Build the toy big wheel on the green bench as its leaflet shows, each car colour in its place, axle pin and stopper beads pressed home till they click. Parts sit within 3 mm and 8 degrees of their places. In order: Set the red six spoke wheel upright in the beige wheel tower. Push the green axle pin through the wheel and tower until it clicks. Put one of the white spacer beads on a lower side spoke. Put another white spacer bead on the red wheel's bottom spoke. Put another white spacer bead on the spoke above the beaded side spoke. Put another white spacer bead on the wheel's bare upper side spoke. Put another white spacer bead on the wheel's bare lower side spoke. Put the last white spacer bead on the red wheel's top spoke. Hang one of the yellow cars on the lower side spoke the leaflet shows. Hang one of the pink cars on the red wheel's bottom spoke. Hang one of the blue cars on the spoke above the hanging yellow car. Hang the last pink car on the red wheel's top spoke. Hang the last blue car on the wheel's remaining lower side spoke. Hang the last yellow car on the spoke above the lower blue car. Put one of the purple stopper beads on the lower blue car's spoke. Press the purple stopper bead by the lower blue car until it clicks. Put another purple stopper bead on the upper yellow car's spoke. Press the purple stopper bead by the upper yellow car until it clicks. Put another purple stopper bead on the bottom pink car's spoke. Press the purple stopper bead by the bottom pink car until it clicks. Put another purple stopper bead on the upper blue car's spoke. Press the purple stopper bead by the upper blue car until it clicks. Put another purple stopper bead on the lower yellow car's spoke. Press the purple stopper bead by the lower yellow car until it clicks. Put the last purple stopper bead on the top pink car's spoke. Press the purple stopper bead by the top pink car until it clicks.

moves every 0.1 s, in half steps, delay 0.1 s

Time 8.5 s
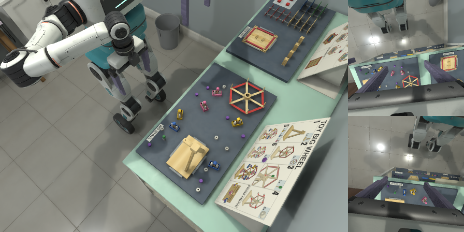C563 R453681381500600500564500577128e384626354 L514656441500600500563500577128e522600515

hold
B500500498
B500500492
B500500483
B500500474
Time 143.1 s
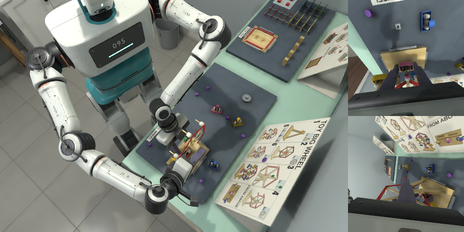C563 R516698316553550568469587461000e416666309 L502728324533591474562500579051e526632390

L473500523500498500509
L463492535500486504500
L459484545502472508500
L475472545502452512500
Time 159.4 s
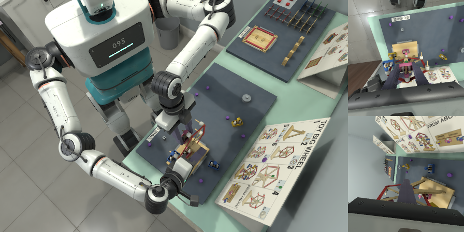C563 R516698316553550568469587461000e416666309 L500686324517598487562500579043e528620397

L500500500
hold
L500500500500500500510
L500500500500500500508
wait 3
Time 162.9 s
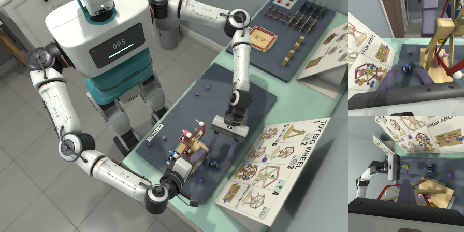C563 R516698316553550568469587461000e416666309 L530725312470571436409500542060e552657428

hold
hold
L498500500500500500500
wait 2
L500518500
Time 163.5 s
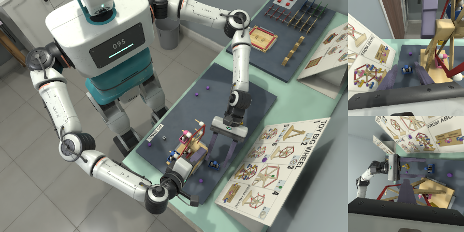C563 R516698316553550568469587461000e416666309 L530725312470571436409500542060e552658428

L498534500
L498540498
L500538498
L500528500
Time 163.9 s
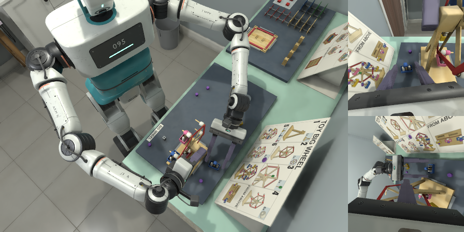C563 R516698316553550568469587461000e416666309 L529730312470571436409500542060e551661427

L500518502
L500508500
hold
hold
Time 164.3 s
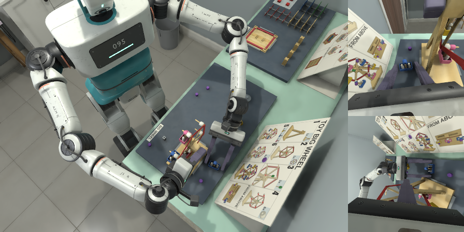C563 R516698316553550568469587461000e416666309 L529735312470571436409500542060e550664426

L500500500500500500460
L500500500500500500460
L500500500500500500460
hold
L500500500500500500460
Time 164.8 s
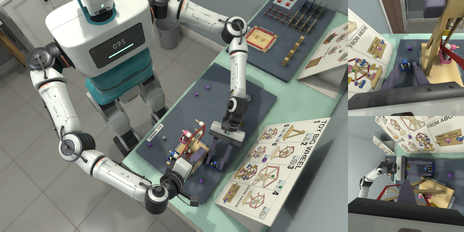C563 R516698316553550568469587461000e416666309 L529735312470571436409500542043e550664426

L500500500500500500490
L500500500500500500490
L500500500500500500490
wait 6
L502482504500498500500
L504464510502494500500
L509452536506482500500
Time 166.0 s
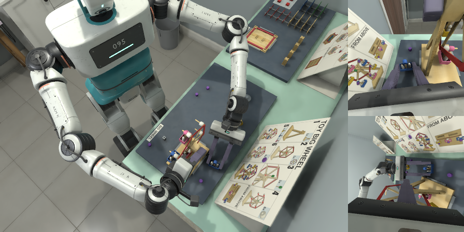C563 R516698316553550568469587461000e416666309 L530733313471571436409500541043e551663427

L512448564510468500500e522410549
L510450574512462500500e518418557
L506462568512460500500
L506472562510458500500
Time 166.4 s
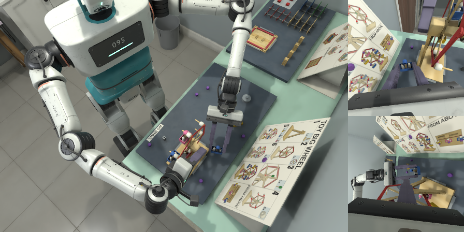C563 R516698316554550568469587461000e416665310 L532722326487575435402499518043e555647437

L502470564508452500500
L496466572508444498500
L482470571504438496500
L464476561500438496500e497498464
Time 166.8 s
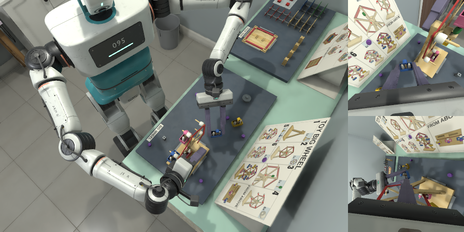C563 R516698316553550568469587461000e416666309 L531715341513579439402500480043e556643446

L443486544498438494500
L429498524496438494500
L420510503492442492500
L419516485490452492500e416528325
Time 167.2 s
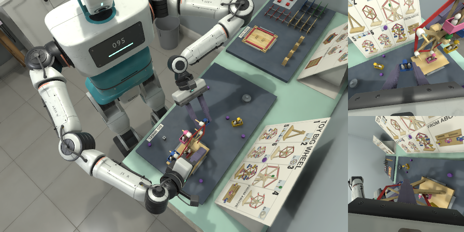C563 R516698316553550568469587461000e416665309 L518713349541575449422501438043e553645429

L437516474492466494500e422498366
L469512473494480496500e445482424
L491508480498490500500e473482467
hold
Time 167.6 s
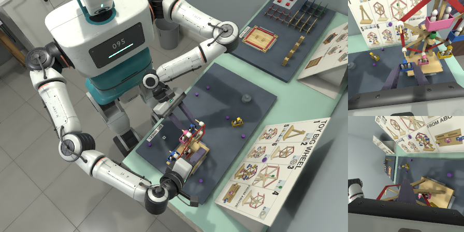C563 R516698316553550568469587461000e416666309 L507716344556570456438500422043e538647400

hold
hold
hold
L504500498
L508498496
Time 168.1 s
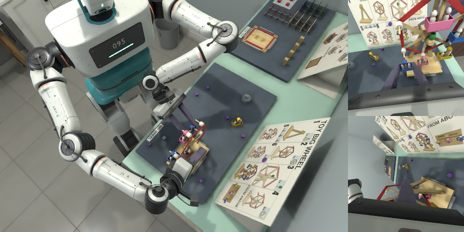C563 R516698316553550568469587461000e416666309 L507716343555571456438500421043e537645399

L508498494
L508500494
L508500494
L510500494
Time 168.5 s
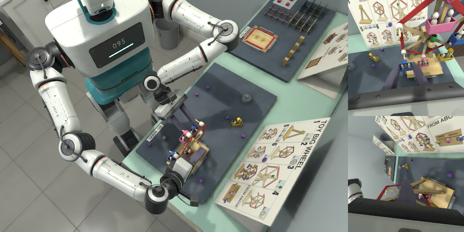C563 R516698316553550568469587461000e416666309 L509716342555571457438500421043e537645400

L514500490
L516500485
L516498487
L510498492
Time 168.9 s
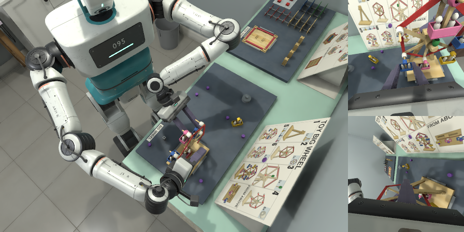C563 R516698316553550568469587461000e416666309 L511716340555571457438500421043e538645401

L504500496498500500500
hold
hold
hold
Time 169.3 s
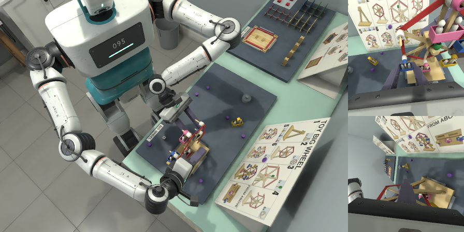C563 R516698316553550568469587461000e416666309 L513716339555571456438500421043e539644402

L500500500500500500510
L500500500500500500508
hold
hold
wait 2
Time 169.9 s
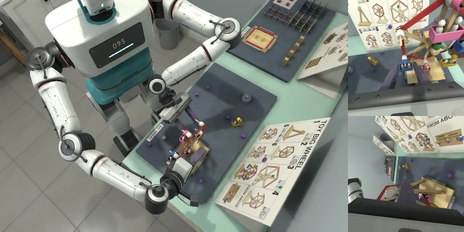C563 R516698316553550568469587461000e416666309 L513716338555571456438500421051e539645402

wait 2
L488500510
L477500523500500500509
L473498543506504502500
L484496561512510506500
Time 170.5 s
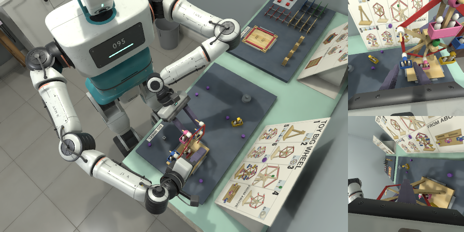C563 R516698316553550568469587461000e416666309 L511716341555571456438499422051e538645401

L522494565524522511500e555464580
L560496562537534517500
L574502550539542521500
L573506536537544523500
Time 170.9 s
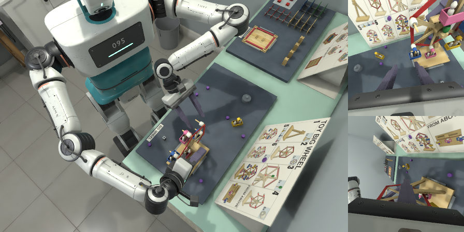C563 R516698316553550568469587461000e416665309 L515715355543582462426507433060e548639418

L577506524533544523500
L583508517529544525500
L594514511523538521500
L604520505515530516500
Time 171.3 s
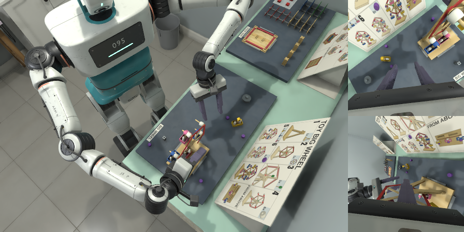C563 R516698316554550568469587461000e416666309 L532716361515596475407505463060e555637444

L604530501508516508500
L596536499
L566536498
L534530497
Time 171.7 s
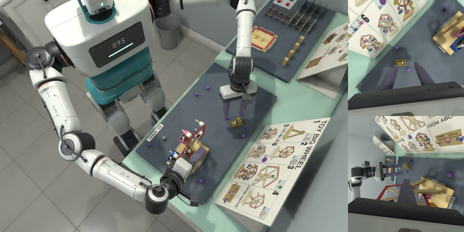C563 R516698316553550568469587461000e416666309 L555722361504598480403499476060e555641448

L512518500
hold
hold
hold
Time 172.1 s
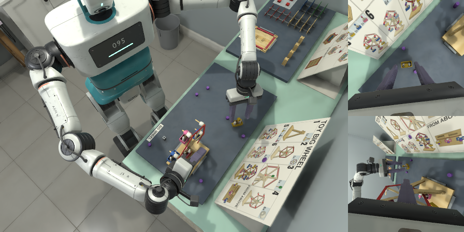C563 R516698316553550568469587461000e416666309 L559727361505598480403500476060e556643448

hold
L498516500500502500500
L498534500e500506494
L498542500e500508492
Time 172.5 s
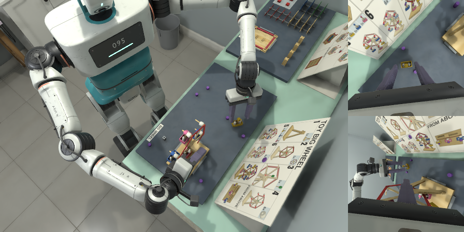C563 R516698316553550568469587461000e416666309 L559728361505598480403500477060e556643447

L500536498
L500528500
L500518500
L500508500
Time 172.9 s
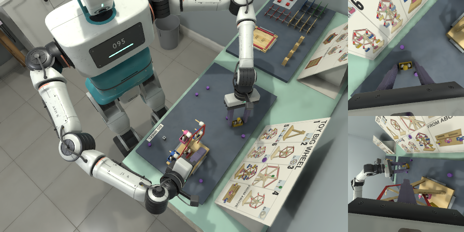C563 R516698316553550568469587461000e416666309 L559736361505598480403500477060e556646446

hold
L500500500500500500460
L500500500500500500460
L500500500500500500460
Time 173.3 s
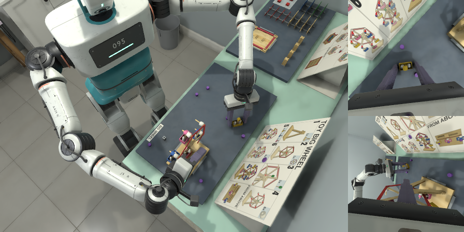C563 R516698316553550568469587461000e416666309 L559737361505598480403500477060e556646445

L500500500500500500460
L500500500500500500490
L500500500500500500490
L500500500500500500490
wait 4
L500482502
L494462500500498500500
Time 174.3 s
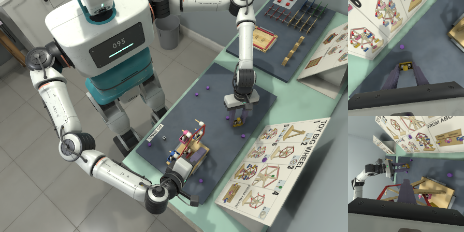C563 R516698316553550568469587461000e416666309 L559737361505598480403500477043e556646445

L464438493500488500500
L428424488502478500500
L407424485502470500500
L401432481502464502500e490456452
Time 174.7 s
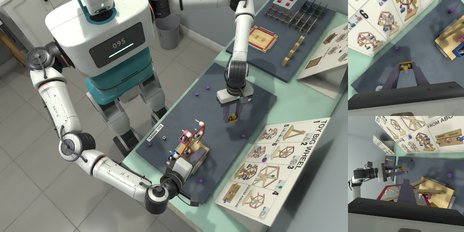C563 R516698316553550568469587461000e416666309 L548722359507598481406500466043e555641445

L397438479502460502500
L395442477502458502500
L395444473500460500500
L397444469500462500500
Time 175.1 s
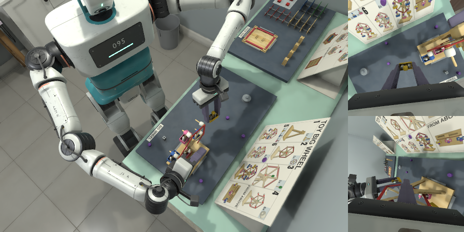C563 R516698316553550568469587461000e416666309 L525708354512598484421500439043e552632433

L405448465500468500500
L423452461498474500500e454462427
L457468461498484502500e466474453
L489482468498492502500
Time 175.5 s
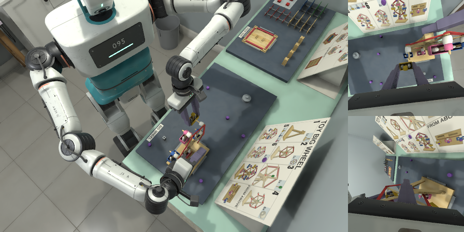C563 R516698316553550568469587461000e416666309 L506697346516598487436500423043e543623415

L503494482
hold
hold
hold
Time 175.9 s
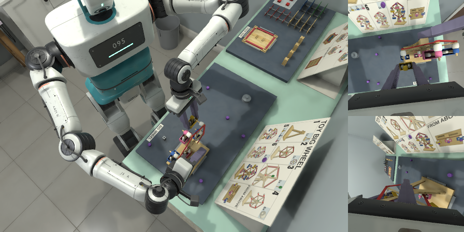C563 R516698316553550568469587461000e416666309 L506696343516598487438499421043e541622411

hold
L504500498
L508500494
L508500494
L506500494
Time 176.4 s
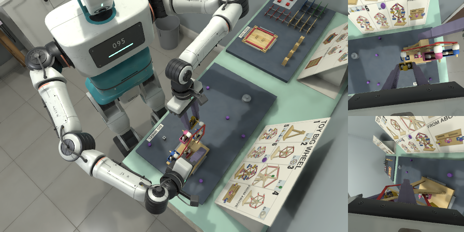C563 R516698316553550568469587461000e416666309 L508696342516598487438499422043e541622411

L508500494
L510500494
L514500490
L518500487
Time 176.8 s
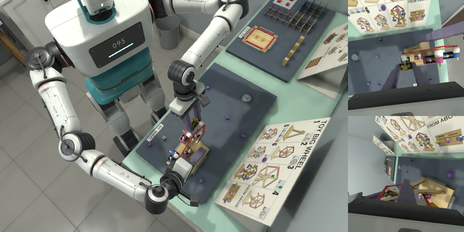C563 R516698316553550568469587461000e416666309 L509696341516598487438499422043e541623411

L516500487
L510498492
L504498496
L502500498500500498500
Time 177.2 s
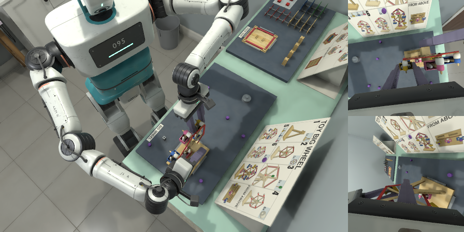C563 R516698316553550568469587461000e416666309 L512696339516598487438499421043e541623411

hold
L500500500
L498500500500500500510
L500500500500500500508
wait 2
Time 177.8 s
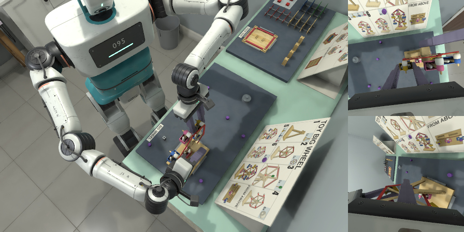C563 R516698316553550568469587461000e416666309 L512696338517598487438500421043e541623411

hold
hold
hold
hold
hold
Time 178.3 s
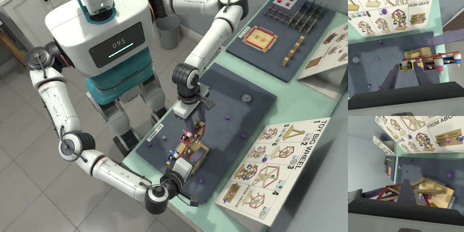C563 R516698316553550568469587461000e416666309 L512696338517598487438500421051e541623411

hold
hold
L488500510
L477502523500502500500
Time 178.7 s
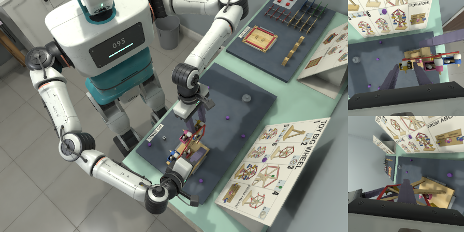C563 R516698316553550568469587461000e416666309 L512696339517598487438500421051e541623411

L469506541500508502500
L470514559502520504481
L486524572504544508500
L503534578506564512500
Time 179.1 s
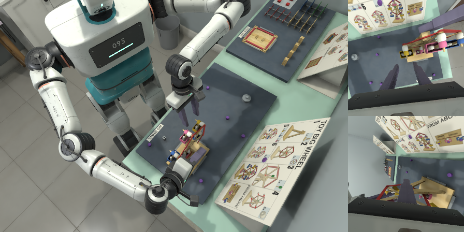C563 R516698316553550568469587461000e416666309 L506698349513598486429499430051e543623415

L508534574504572514500
L508532566500574512500e535536593
L508528560496574510500e525536589
L508526556494574510500e519540587
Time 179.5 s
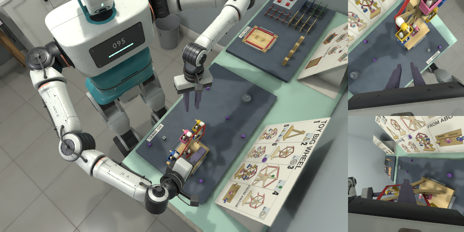C563 R516698316553550568469587461000e416666309 L508706365496599484403492478032e553632435

L508528554490574510500e511536588
L508526554486574510500
L510526554484574511500
L510528556480574511500
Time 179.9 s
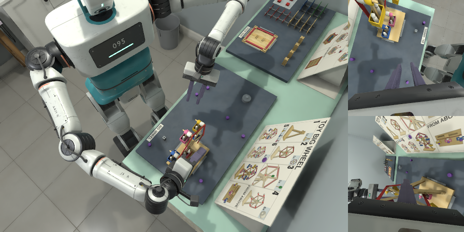C563 R516698316553550568469587461000e416666309 L509711377478596482407485534032e555640455

L510530558478572509500
L510532560474570509500
L514538564474566509500
L514540562474558507500
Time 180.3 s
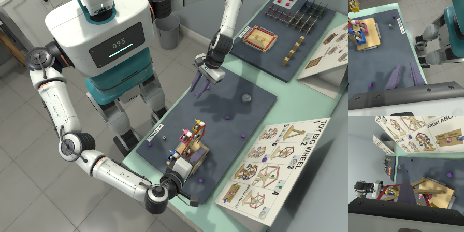C563 R516698316553550568469587461000e416666309 L511717388463591481435489575032e552647474

L509536546480540505500
L507528528490522502500
L504516512496510500500
hold
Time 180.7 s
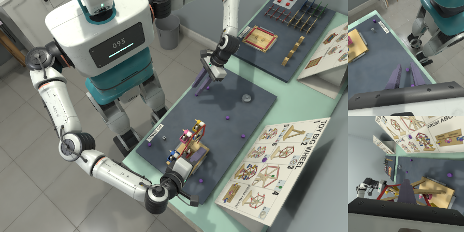C563 R516698316553550568469587461000e416666309 L514725399454587481462500593032e548649484

hold
L500500500
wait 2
L498518502
L498534502
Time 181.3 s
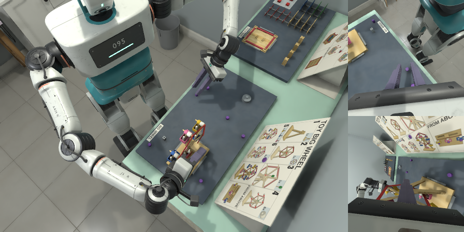C563 R516698316553550568469587461000e416666309 L514726399454587481463500593032e547649485

L500540500
L500538500
L500528500
L500516500500500500500
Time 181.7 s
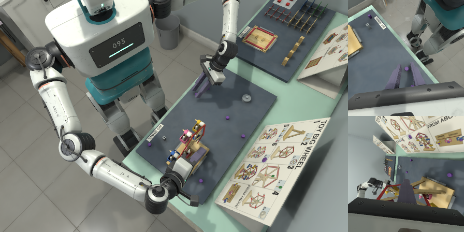C563 R516698316553550568469587461000e416666309 L513734399454587481463500593032e548651483

L500508502
hold
hold
L502500500500500500468
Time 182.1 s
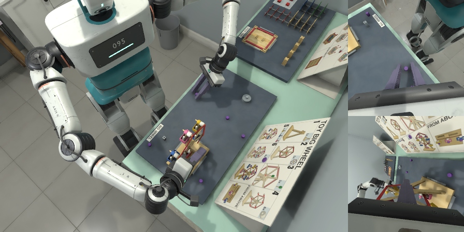C563 R516698316553550568469587461000e416666309 L513736399454587482463500593032e548651482

hold
hold
hold
hold
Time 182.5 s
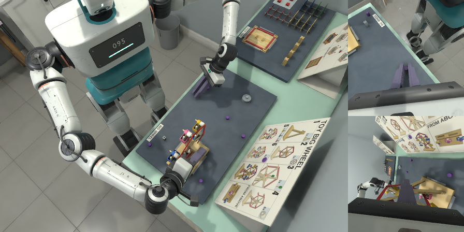C563 R516698316553550568469587461000e416666309 L514736399454587482463500593014e548651482

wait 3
L500484500
L500464498502504496500
L498446486510516486500e519482459
L495440472517530475500e533478413
